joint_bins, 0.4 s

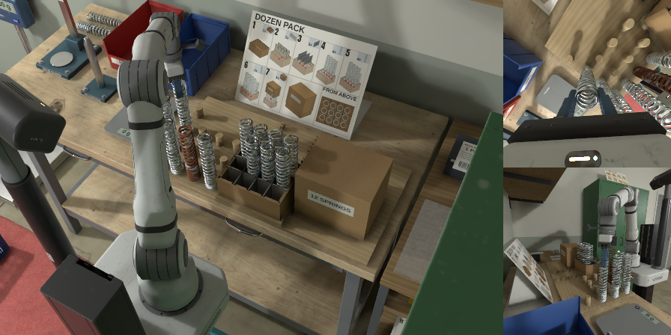R joints -30 26 88 -1 66 76, 545 263 199, 1 0 -100, -71 -71 0, 40. Torso joints 514. Base. Camera -397 -576 1300, 54 34 -77, 49 -87 -5

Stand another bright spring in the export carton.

128 124 122 128 137 128 73 128 128 128 128
